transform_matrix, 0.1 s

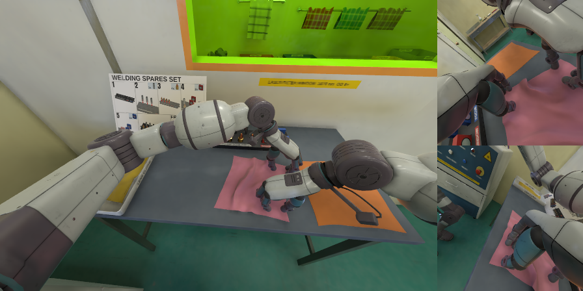R 452 -148 21, 1 0 -100, 11 99 1, 28, tips 21 21 155, 30 70 155, 6 70 154. L 607 -190 20, 1 -1 -100, 20 98 -1, 33, tips 23 -49 152, 30 -102 154, 6 -102 154. Base. Head 5 45. Camera 245 7 485, 71 6 -71, 9 -100 0
right matrix: -0.994 0.106 0.013 0.452 0.106 0.994 0.005 -0.148 -0.012 0.006 -1.000 0.021; gripper: 0.028; thumb: 0.021 0.021 0.155; index: 0.030 0.070 0.155; middle: 0.006 0.070 0.154
left matrix: -0.980 0.201 0.012 0.607 0.201 0.980 -0.009 -0.190 -0.013 -0.006 -1.000 0.020; gripper: 0.033; thumb: 0.023 -0.049 0.152; index: 0.030 -0.102 0.154; middle: 0.006 -0.102 0.154
base: 0.000 0.000 0.000
head: 0.088 0.785

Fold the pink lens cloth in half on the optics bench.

right matrix: -0.994 0.106 0.013 0.452 0.107 0.994 0.017 -0.146 -0.011 0.018 -1.000 0.019; gripper: 0.013; thumb: 0.022 0.029 0.154
left matrix: -0.979 0.202 0.010 0.607 0.202 0.979 -0.006 -0.190 -0.011 -0.004 -1.000 0.018; gripper: 0.034; thumb: 0.023 -0.048 0.151
head: 0.089 0.785
